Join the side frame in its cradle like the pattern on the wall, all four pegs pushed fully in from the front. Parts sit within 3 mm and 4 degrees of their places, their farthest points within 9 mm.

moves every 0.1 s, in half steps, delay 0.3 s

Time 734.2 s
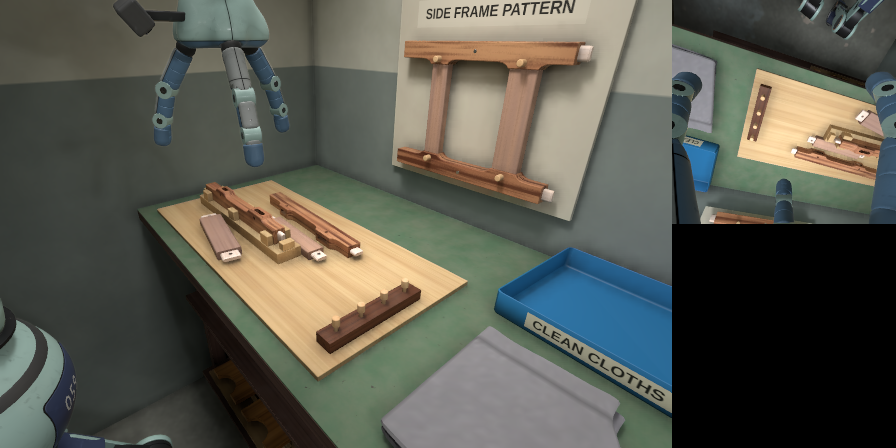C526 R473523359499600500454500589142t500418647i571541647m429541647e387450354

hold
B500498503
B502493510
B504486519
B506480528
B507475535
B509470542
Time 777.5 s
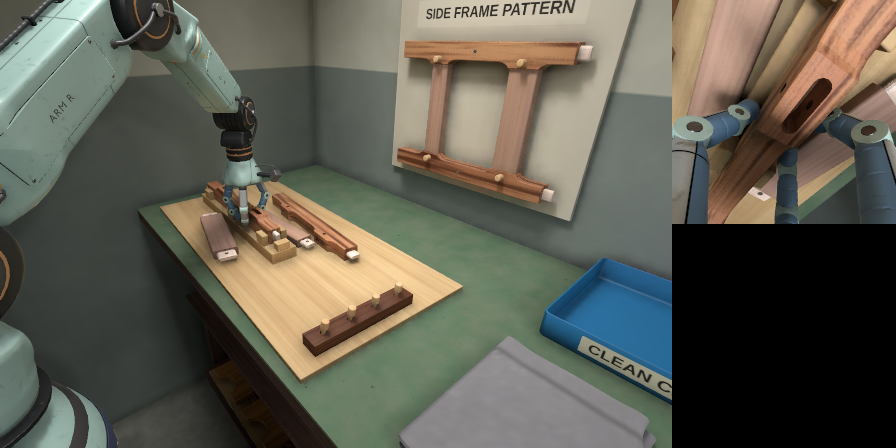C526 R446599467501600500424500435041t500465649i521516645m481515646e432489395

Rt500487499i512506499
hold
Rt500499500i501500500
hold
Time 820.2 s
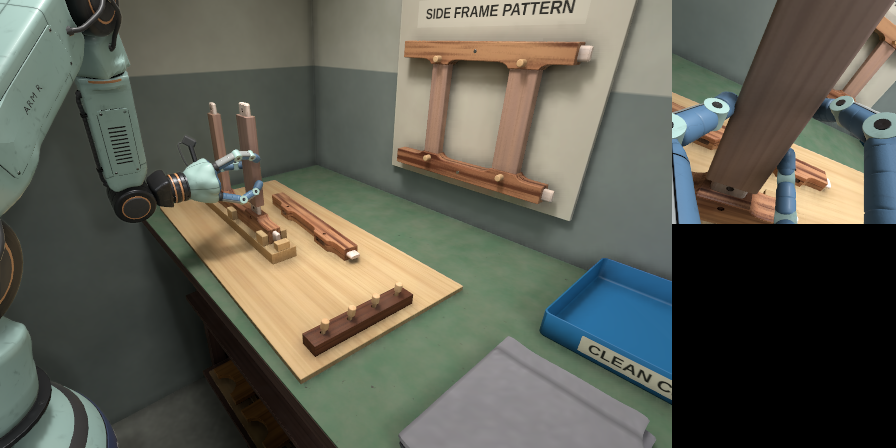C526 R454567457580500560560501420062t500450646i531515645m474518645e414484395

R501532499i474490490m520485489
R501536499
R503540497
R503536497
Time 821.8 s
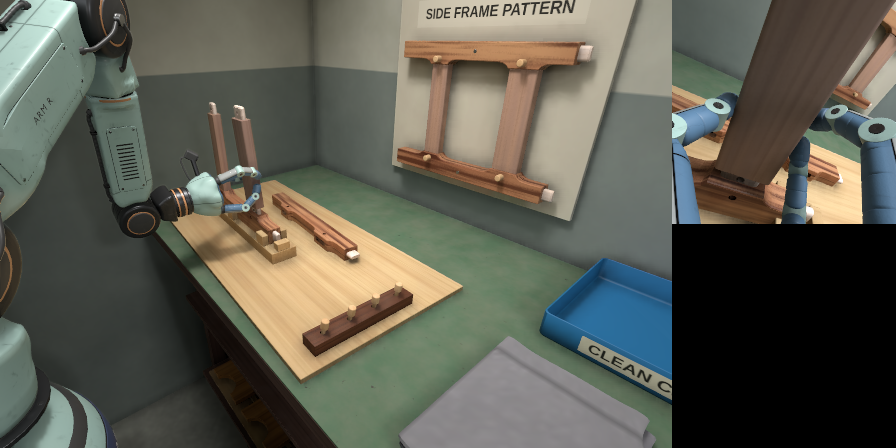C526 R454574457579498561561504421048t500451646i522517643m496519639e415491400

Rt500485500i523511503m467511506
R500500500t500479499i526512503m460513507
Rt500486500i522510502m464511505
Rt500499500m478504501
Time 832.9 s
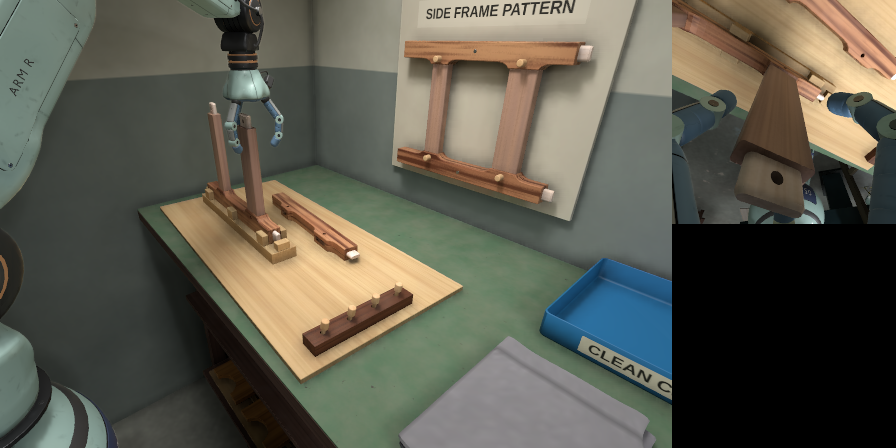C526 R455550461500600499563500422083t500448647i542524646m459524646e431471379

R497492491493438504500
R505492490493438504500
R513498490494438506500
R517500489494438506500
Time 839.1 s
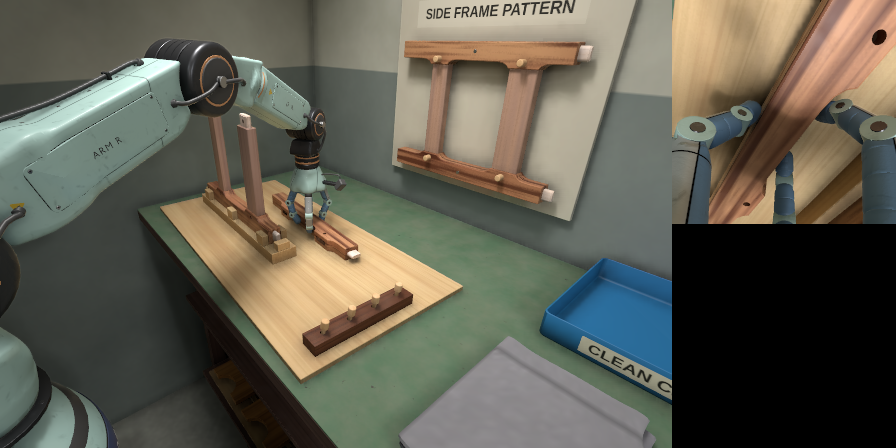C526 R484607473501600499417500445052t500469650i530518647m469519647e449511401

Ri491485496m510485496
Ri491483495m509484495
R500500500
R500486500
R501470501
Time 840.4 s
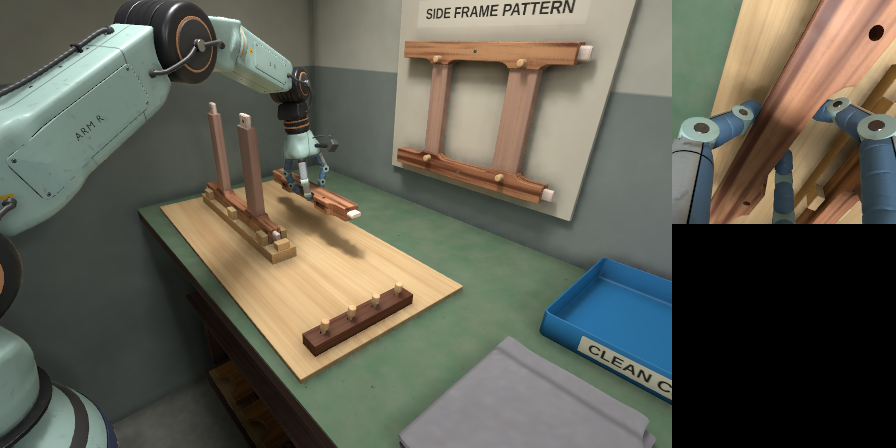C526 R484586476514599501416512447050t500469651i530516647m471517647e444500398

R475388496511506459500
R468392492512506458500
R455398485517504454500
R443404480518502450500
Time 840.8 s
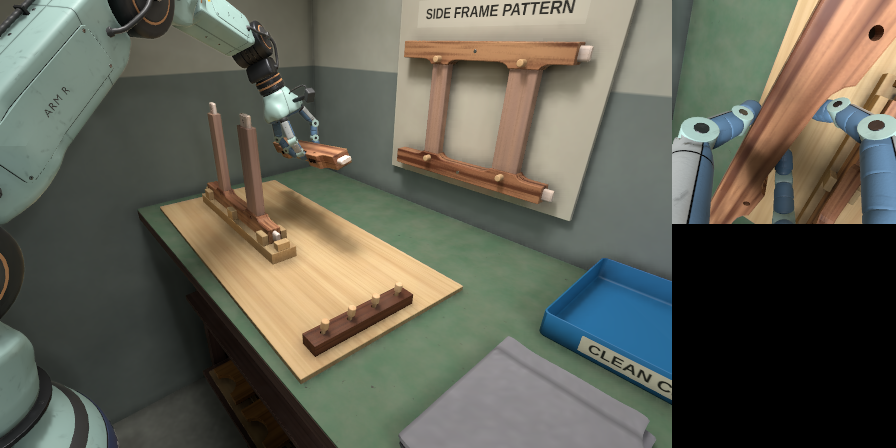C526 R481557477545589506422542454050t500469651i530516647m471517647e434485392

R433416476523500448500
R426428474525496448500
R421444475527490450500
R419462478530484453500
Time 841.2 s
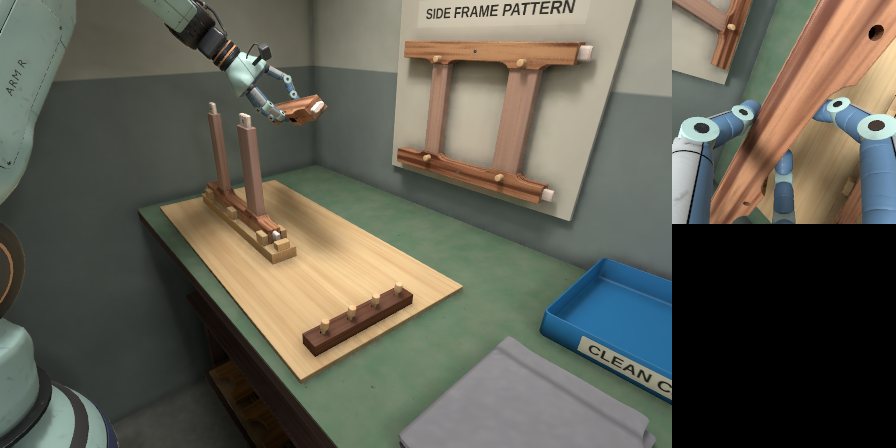C526 R473537474570570513438569462050t500469651i530516647m471517647e422472382

R421482484532478458500
R428498488533474466500
R445512494530472474500
R460520499525474479500
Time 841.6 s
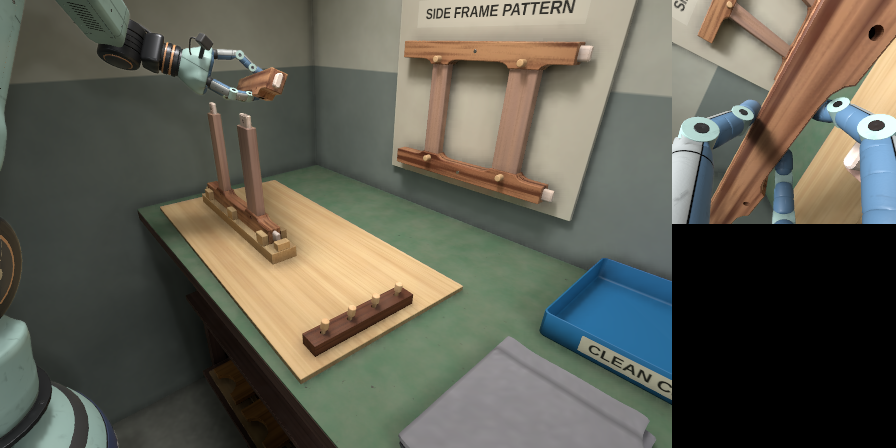C526 R454523470589531534476594477050t500469651i530516647m471517647e414464373

R477520502517478486500
R486518502513482490500
R493508501
R499502501501498499500
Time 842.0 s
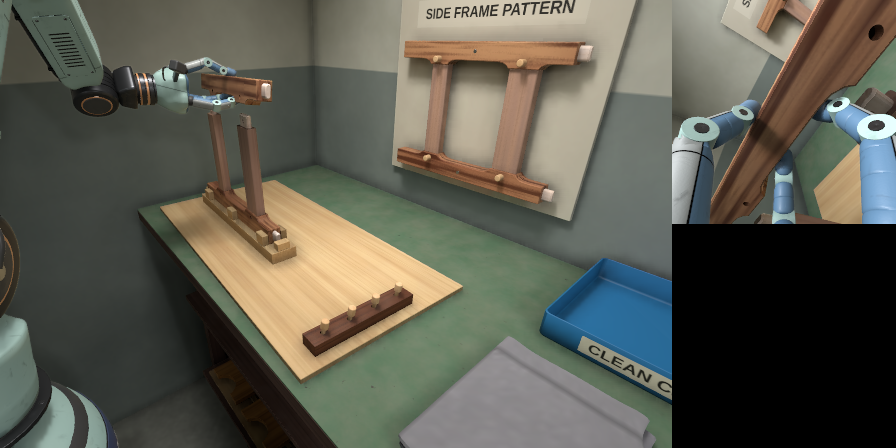C526 R443525469583505555497600495050t500469651i530516647m471517647e411464372

hold
hold
hold
hold
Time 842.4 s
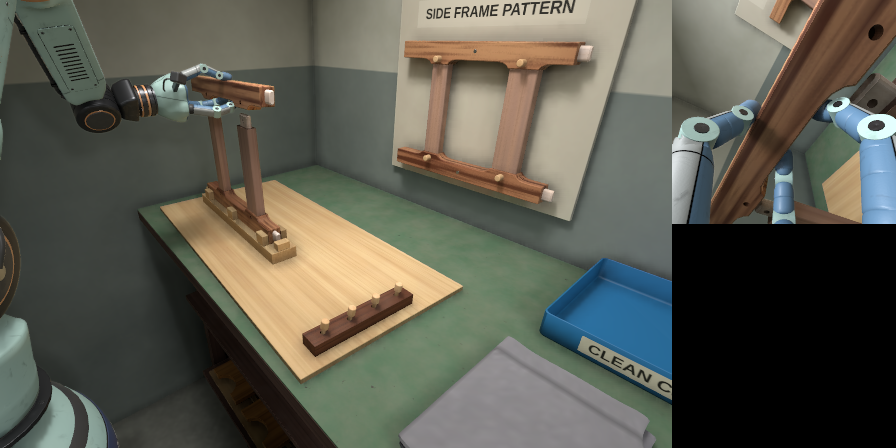C526 R441527470580500560501600499050t500469651i530516647m471517647e410465374

R496502507501500499500
R491504517504500496500
R487506524507500496500
R487508527509500495500
R488508525507500493500
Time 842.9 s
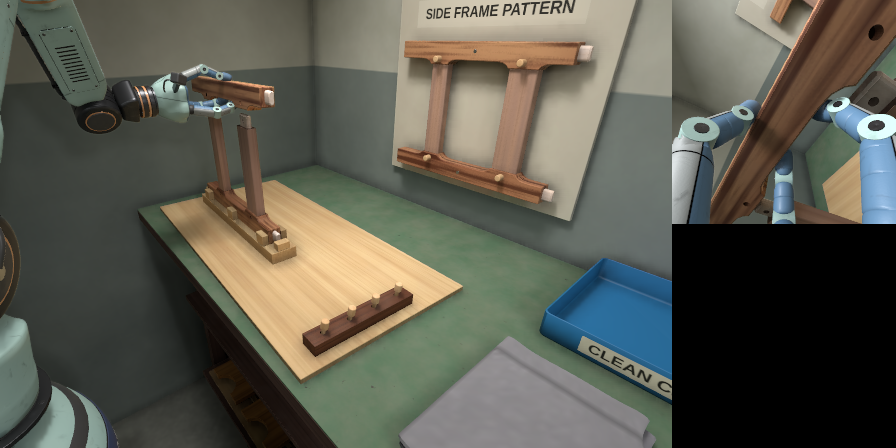C526 R441527471580499560502600499050t500469651i530516647m471517647e410465374

R490508521506500494500
R491506514
R496506507
R499508501
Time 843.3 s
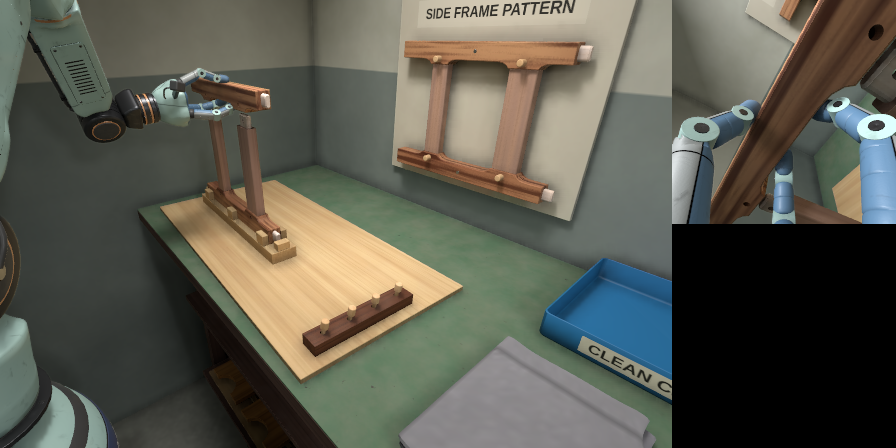C526 R438529476580493560505600504050t500469651i530516647m471517647e408470381

R500510500
R500510500
R500508500
R501506499
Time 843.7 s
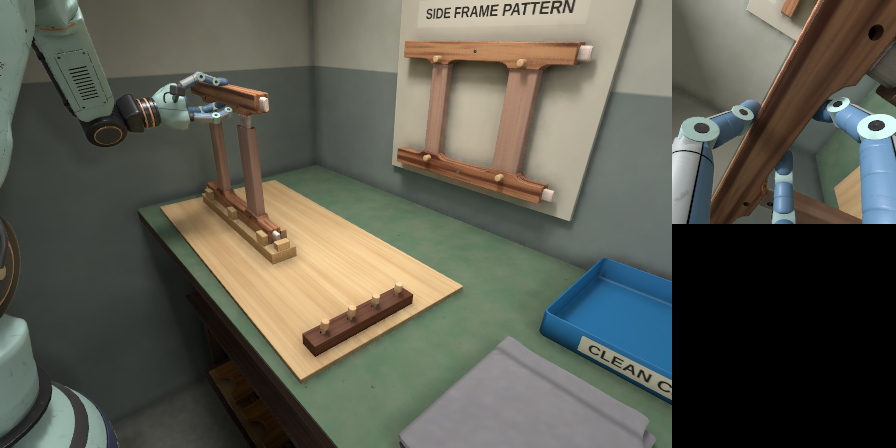C526 R437531478579492560506600505050t500469651i530516647m471517647e407472384

R501508499
R500506500
R500504500500500500500
hold
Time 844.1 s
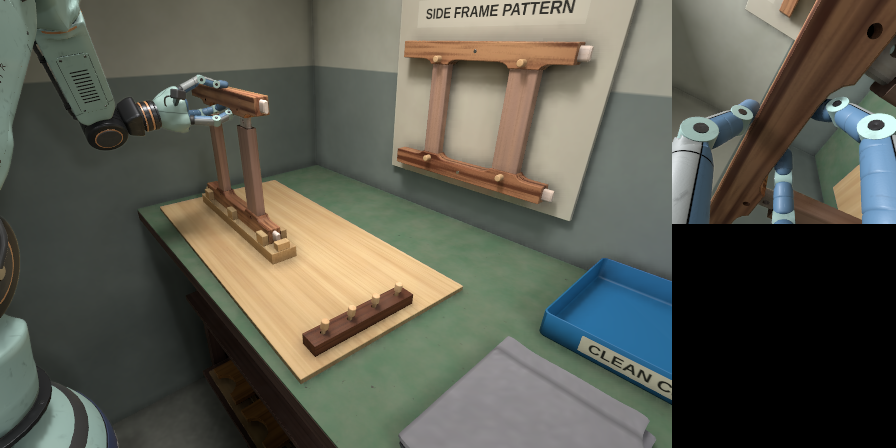C526 R437532478579491560507600506050t500468651i530514647m471516647e407473385

hold
R500510500
R500516500
R500520500
R500518500
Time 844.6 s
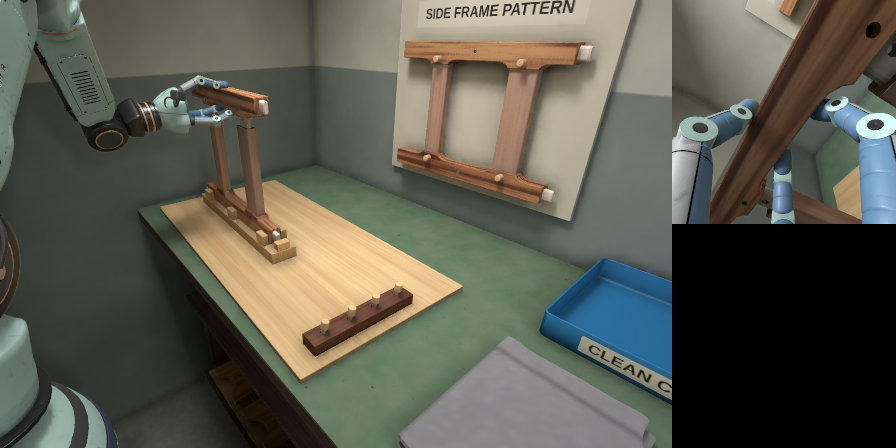C526 R437532478579491560507600506050t500467651i529514647m471515647e407473385

R500516500
R500514500
R500510500
hold
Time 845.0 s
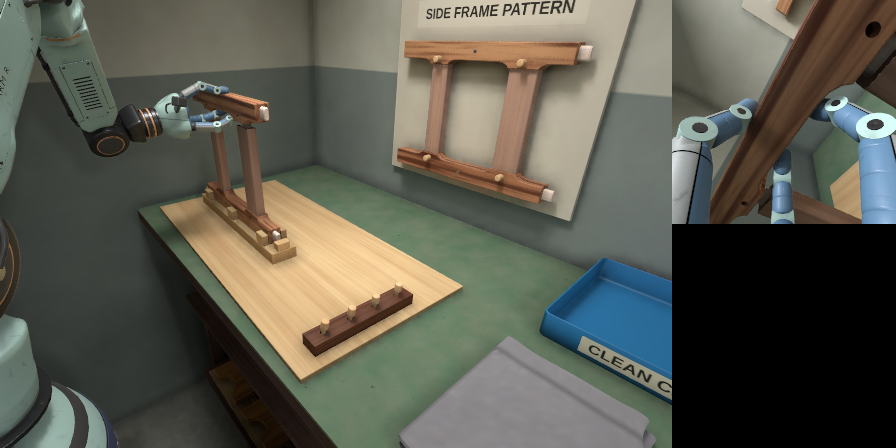C526 R437536478580491560507600506050t500467651i529513647m471515647e406475387

hold
R500510503
R501520504
R503522503i498505500m501503500
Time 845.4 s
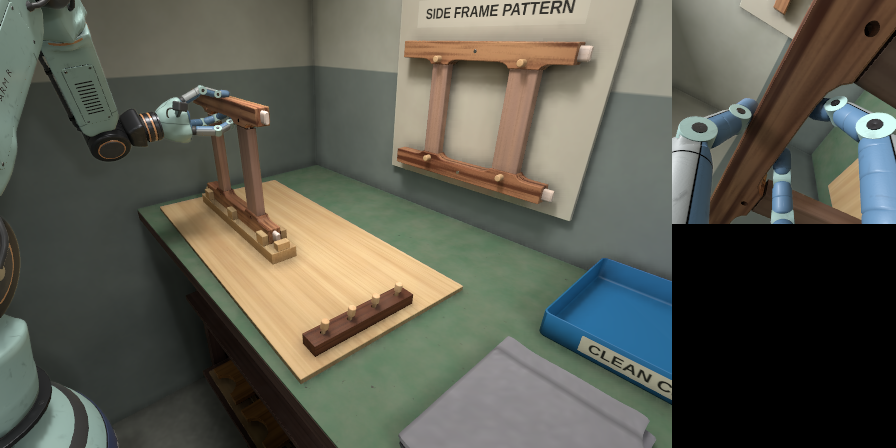C526 R437537478580491560507600506050t500466652i529513647m471514647e406476388

R501522501i497509500m502506500
R501526501i498512500m502511500
R501530501i500505500m500504500
R501526501i502498500m499499500
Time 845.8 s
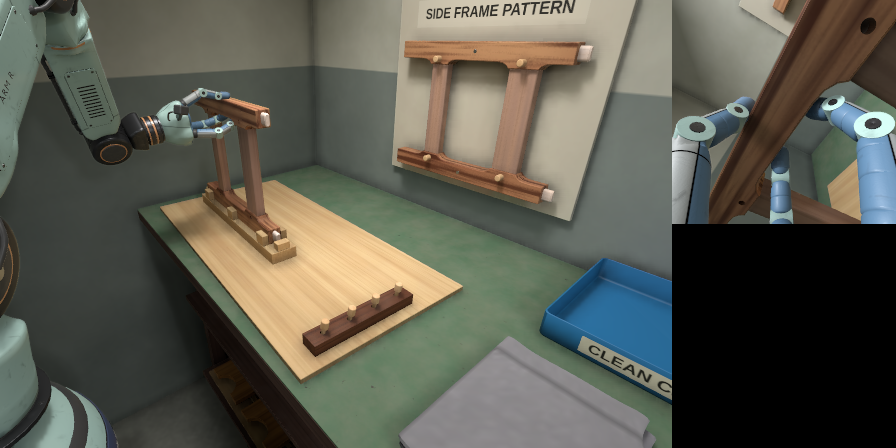C526 R437539478579490560507600507049t500463652i528511646m472512646e406477389

Ri502495500m498496500
hold
Rm500498500
R501502504500500500500m500499500
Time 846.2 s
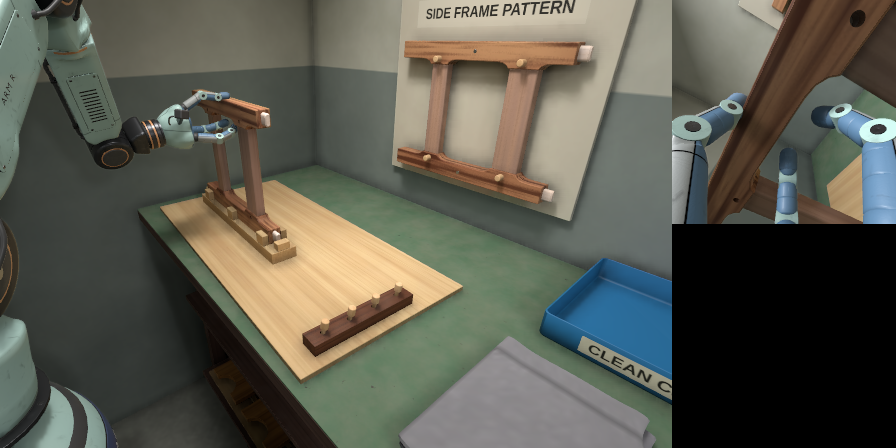C526 R437541478579490560508599507057t500457653i526520646m473520646e406479390

hold
hold
hold
hold
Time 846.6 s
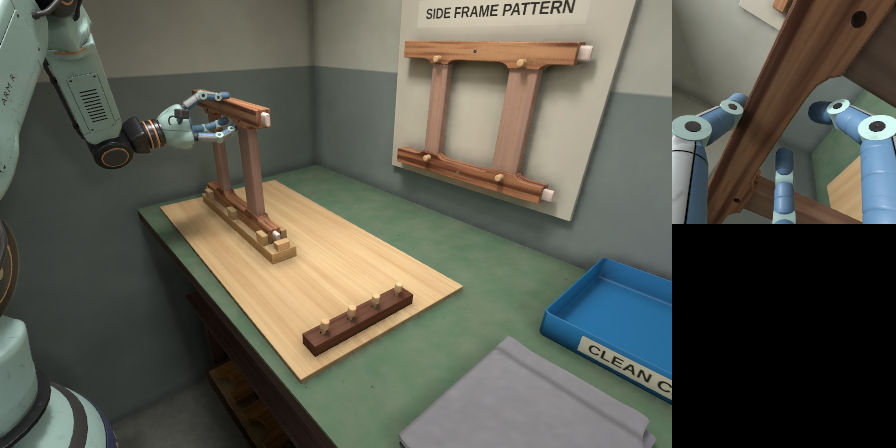C526 R437540478579489560508599508054t500460652i528516646m472516646e406479390

R500510500496500504500t500507494i501501500m498501500
R500508500t500493492i512507500m488507500
R499506501494500503500t500486492i517510500m483510500
R499502501t500486494i515508500
R499498499499500501500t500489497
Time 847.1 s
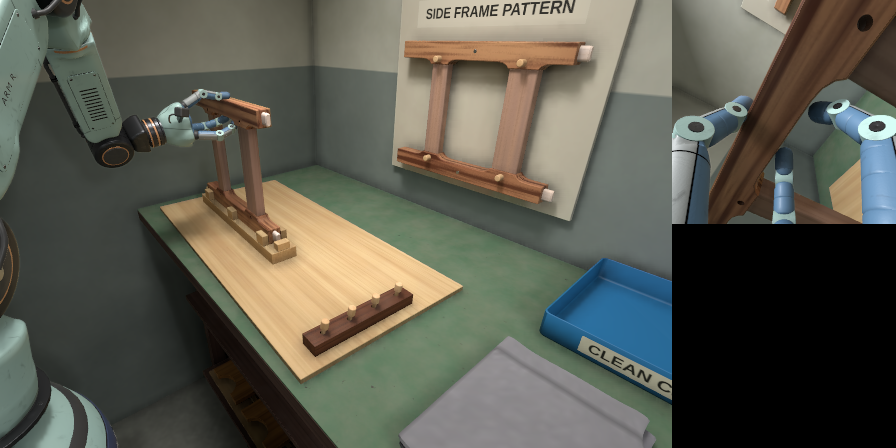C526 R438539478579489560508599508053t500462652i528516646m472516646e406478390

R497498497t500497502
R485500490t500502503
R475500480
R470492468504502504500
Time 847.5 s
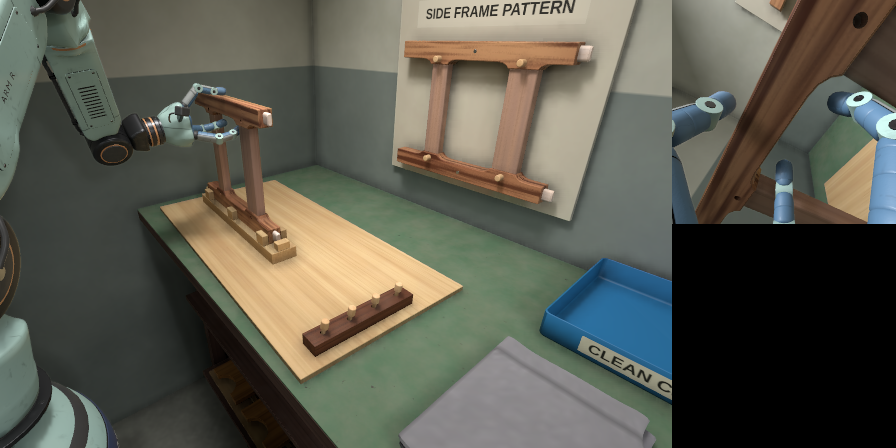C526 R437540478580492560506600505086t500447643i543525647m457525647e406477389

R473476460510506510500t500501501
R490450449518514516500
R513428444526520525500
R540416446530526532500
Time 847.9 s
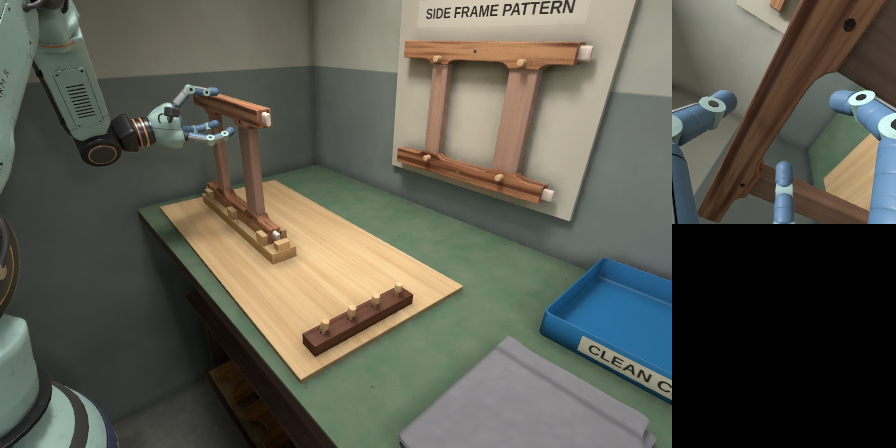C526 R433540474580493560505600506088t500447646i545526647m455526646e404476387

R563416454530532535500
R584424464530534538500
R597438471529534536500
R608454477527534535500
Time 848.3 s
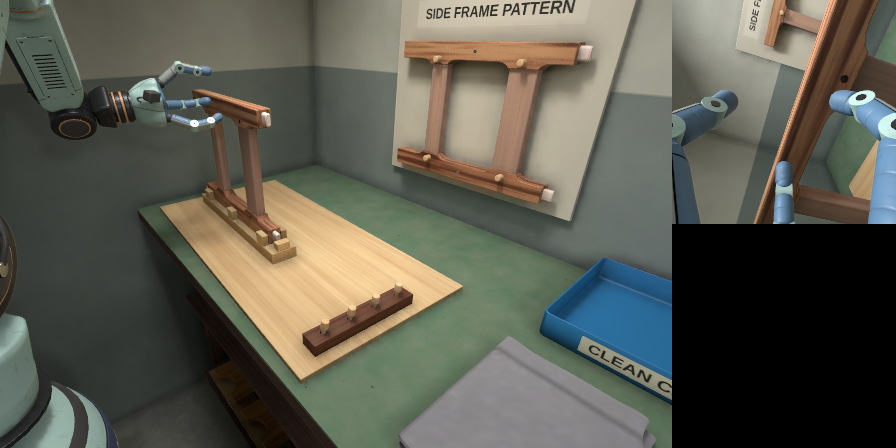C526 R433528464587496550492597521088t500448647i545526647m455526646e405466376

R615466482527532535500
R619482483526528533500
R621494482526528533500
R622508483526528533500
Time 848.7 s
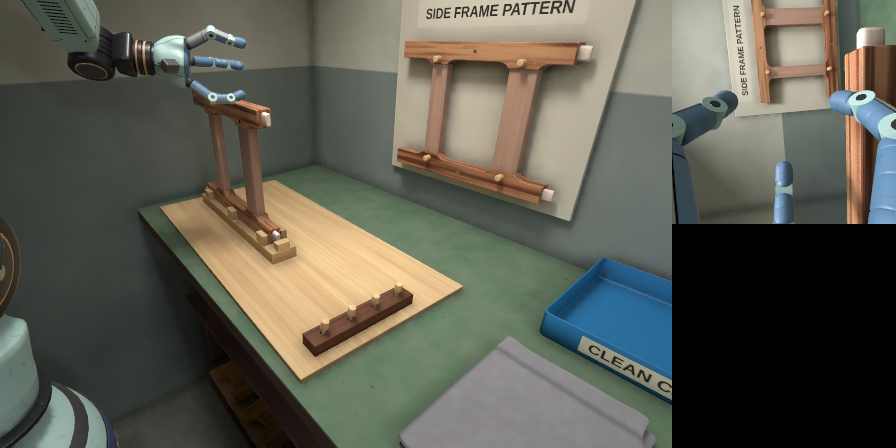C526 R456512454596515524474583550088t500448647i545526647m455526646e414460365

R619518483525526532500
R618528482523524530500
R615532479525522529500
R614538478525522526500
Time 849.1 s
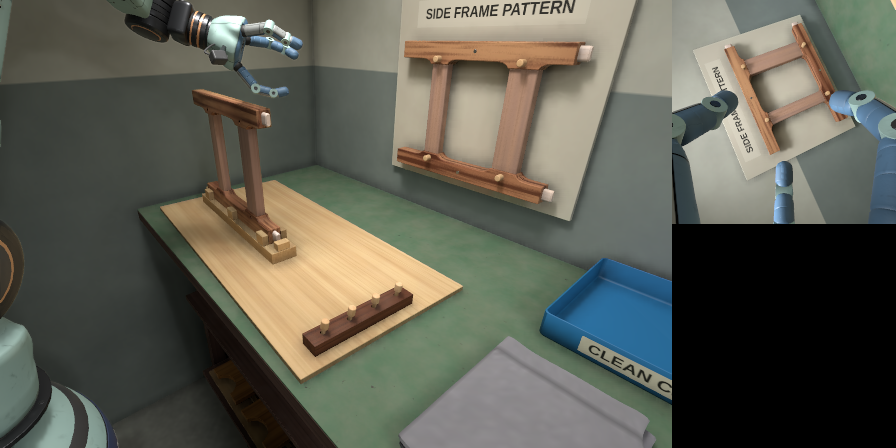C526 R483511450593536508469563571088t500448647i545526647m455526646e421459362

R612542476525522526500
R611546475525520526500
R611548472525520523500
R608548469526520522500
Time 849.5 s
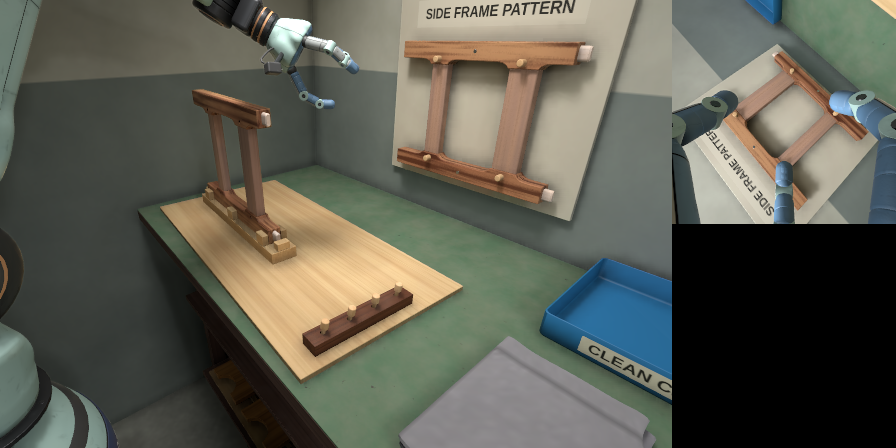C526 R508518444584555501472541587088t500448647i545526647m455526646e429462364

R607550467528518521500
R607552465526518519500
R603554463528518518500
R601556462529518516500
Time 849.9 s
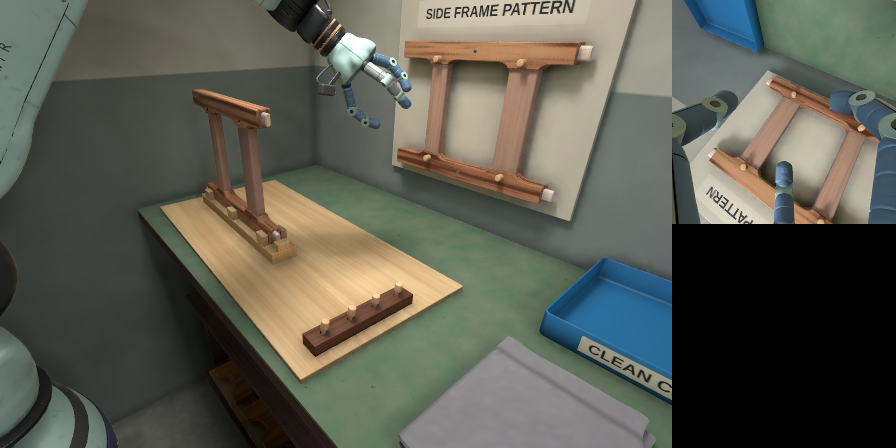C526 R532529438572569500482518597088t500448647i545526647m455526646e441467366

R600556457528518515500
R600558455529518514500
R597558455529518511500
R596560453531518509500
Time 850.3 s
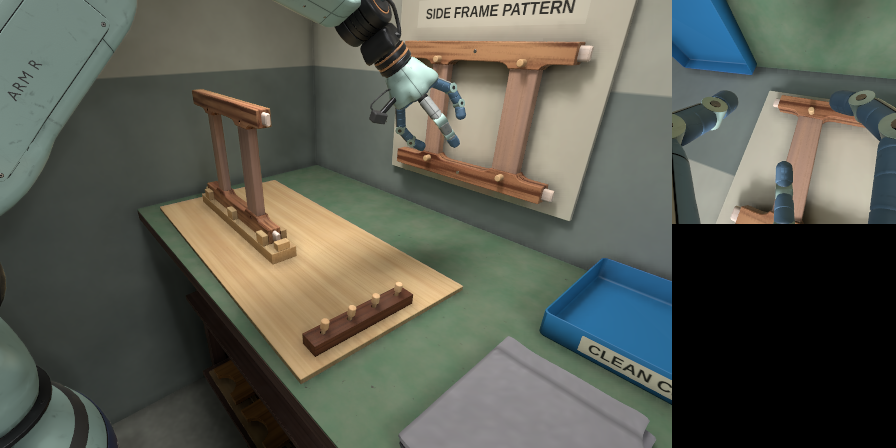C526 R552540431563577506493498600088t500448647i545526647m455526646e454474367

R596562450532518508500
R593564447534520507500
R589564446532522505500
R586566443531522504500
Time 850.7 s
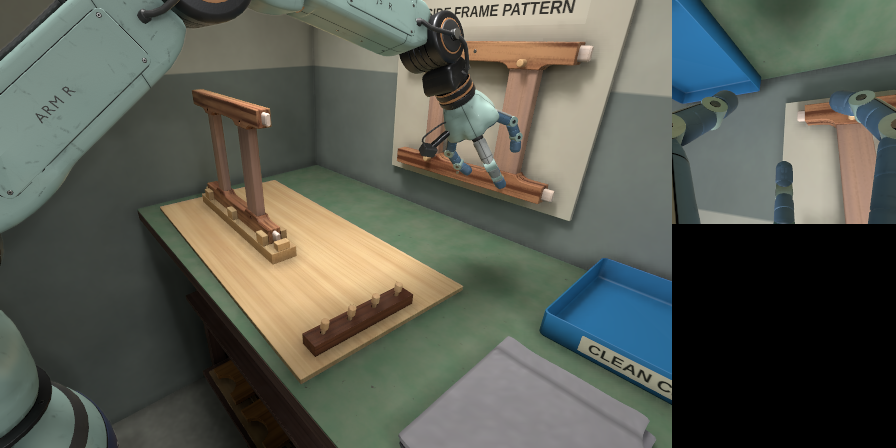C526 R576554419556581516511473596088t500448647i545526647m455526646e469484364

R582566441532522502500
R577564441531524501500
R569560442527524499500
R554552452523520498500
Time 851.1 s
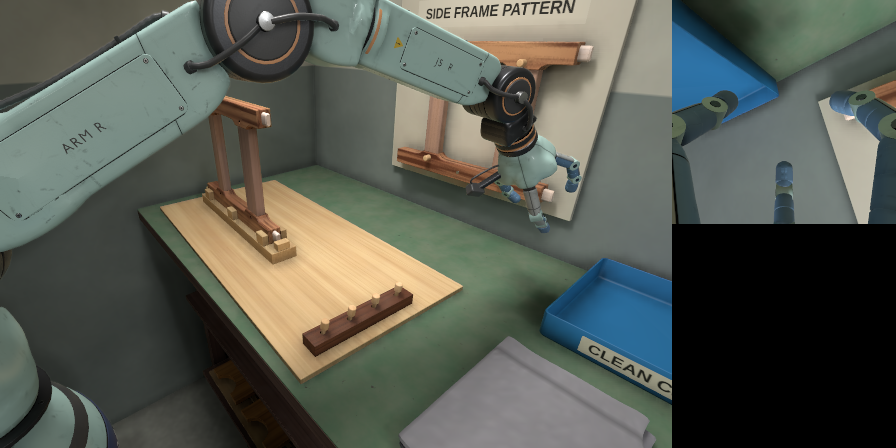C526 R596568407556578526528452583088t500448647i545526647m455526646e483498358

R538544464517516498500
R519540482510508499500
R506538494
R500522500
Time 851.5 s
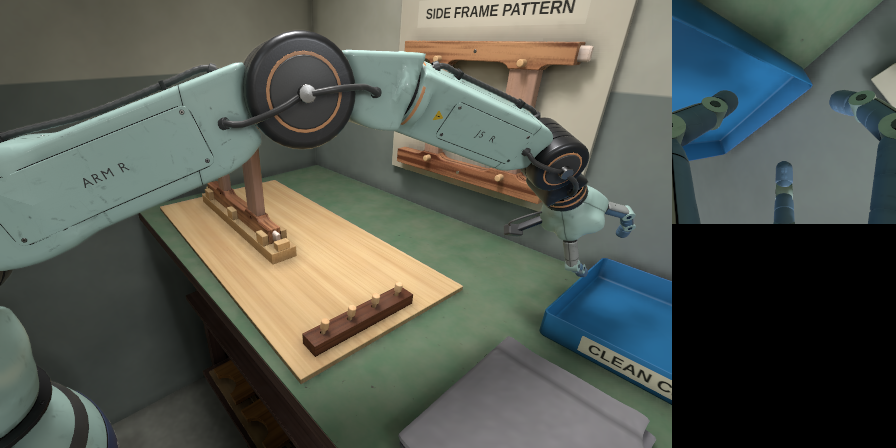C526 R611581395561572532541436566088t500448647i545526647m455526646e492511352

R499508501
hold
hold
R500502500499502501500
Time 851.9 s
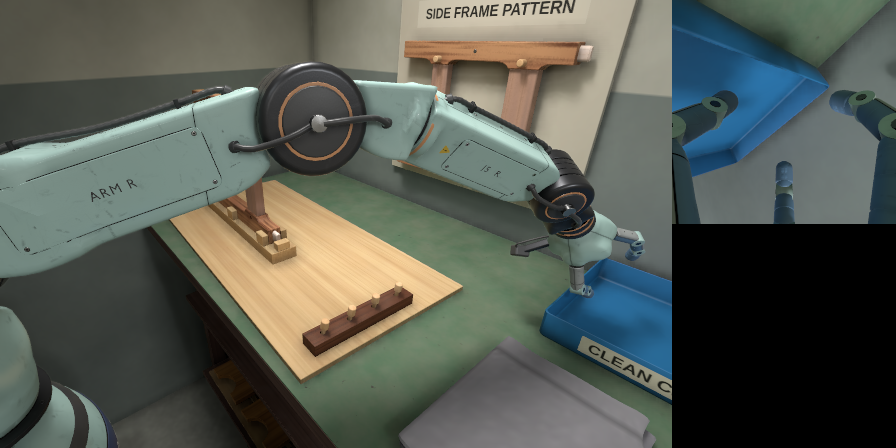C526 R614588392563570533543433561088t500448647i545526647m455526646e494516351

R500508500
R500518500499502501500
R500528500
R500532500
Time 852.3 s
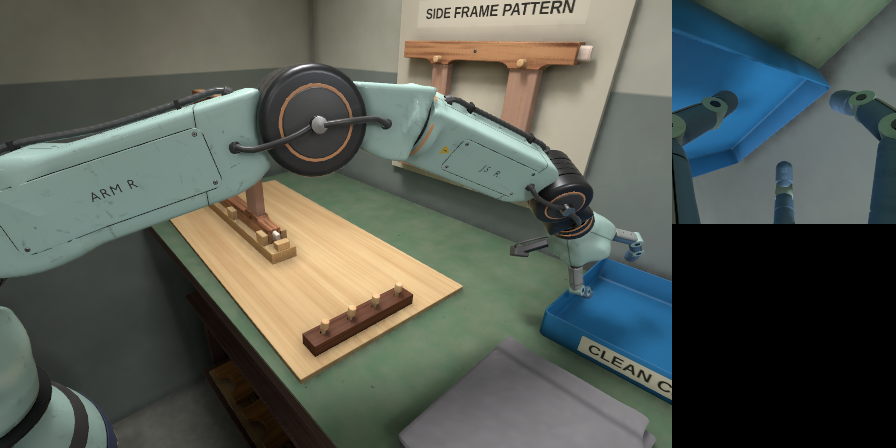C526 R613589392563571532543434561088t500448647i545526647m455526646e494516351

R499532501
R497524506
R493516510
R487510512
